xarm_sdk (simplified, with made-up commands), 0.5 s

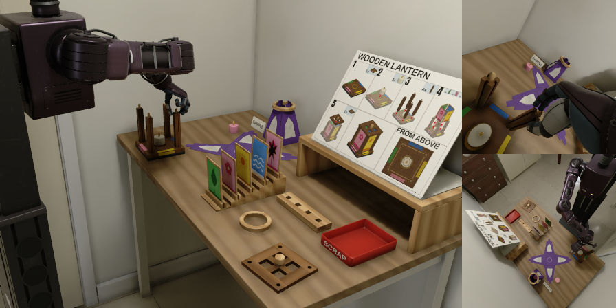R 497 178 957, -4 2 -100, 98 -20 -4, 27, tips 12 20 105, 20 59 106, 5 60 106, -8 34 51, -18 32 46. Base. Camera -300 -1135 1512, 56 71 -42, 79 -62 1
arm.set_servo_cartesian([497.5, 177.5, 956.6, -177.7, -0.4, 78.4])
arm.set_gripper_position(288)
arm.move_thumb(11.6, 19.6, 104.9)
arm.move_index(19.9, 59.3, 105.6)
arm.move_middle(4.9, 59.8, 105.8)
arm.move_ring(-8.2, 33.5, 51.3)
arm.move_little(-18.2, 32.0, 46.4)
base.move(0.0, 0.0, 0.0)

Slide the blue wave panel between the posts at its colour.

arm.set_servo_cartesian([496.8, 177.4, 1014.9, -177.5, -0.3, 78.3])
arm.set_gripper_position(287)
arm.move_thumb(12.6, 19.6, 104.9)
arm.move_index(19.9, 59.4, 105.5)
arm.move_middle(4.9, 59.0, 105.8)
arm.move_ring(-8.2, 33.3, 55.1)
arm.move_little(-18.0, 32.0, 48.4)
base.move(0.1, 0.2, 0.0)
